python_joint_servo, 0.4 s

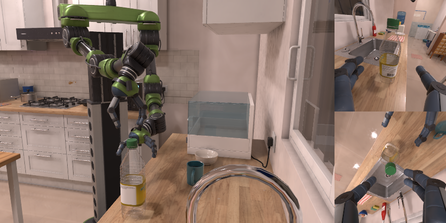R joints -5 63 41 -41 -94 -86, 828 -233 332, 24 0 -97, 2 100 0, 59, tips 0 -39 145, 12 37 146, -12 37 146. L joints -23 33 48 83 -48 7, 751 -176 191, 83 -50 -26, -52 -86 0, 115, tips 0 67 146, 12 -66 146, -12 -66 146. Torso joints 809. Camera 1657 -572 558, -84 49 -21, 51 86 0
right.servo_j([-0.087, 1.097, 0.724, -0.722, -1.637, -1.495])
right.gripper.move(0.059)
right.move_thumb(0.000, -0.039, 0.145)
right.move_index(0.012, 0.037, 0.146)
right.move_middle(-0.012, 0.037, 0.146)
left.servo_j([-0.407, 0.570, 0.832, 1.449, -0.836, 0.119])
left.gripper.move(0.115)
left.move_thumb(0.000, 0.067, 0.146)
left.move_index(0.012, -0.066, 0.146)
left.move_middle(-0.012, -0.066, 0.146)
torso.move(0.809)

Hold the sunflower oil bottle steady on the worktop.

right.servo_j([-0.087, 1.118, 0.760, -0.726, -1.680, -1.534])
right.gripper.move(0.060)
right.move_thumb(0.000, -0.040, 0.145)
right.move_index(0.012, 0.038, 0.146)
right.move_middle(-0.012, 0.038, 0.146)
left.servo_j([-0.407, 0.543, 0.957, 1.363, -0.853, 0.249])
torso.move(0.783)
